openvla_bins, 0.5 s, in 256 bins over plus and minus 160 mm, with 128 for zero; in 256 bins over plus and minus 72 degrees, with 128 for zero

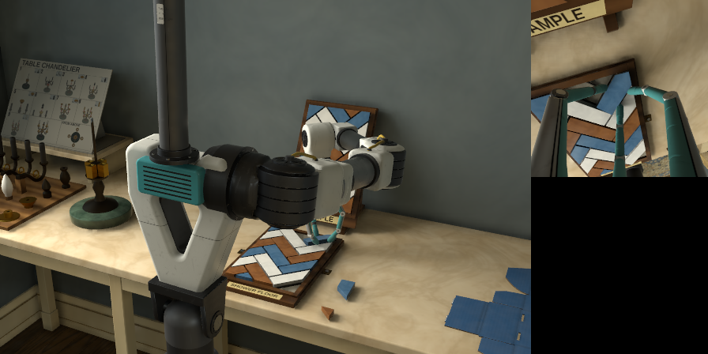R 158 174 1885, 6 97 23, 33 20 -92, 40, tips 0 -32 199, 19 13 199, -20 13 198. Base. Camera 916, 0 -92 -38

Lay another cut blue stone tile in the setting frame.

128 122 126 128 128 128 83 128 121 129 136 134 129 121 133 129 128 128 128
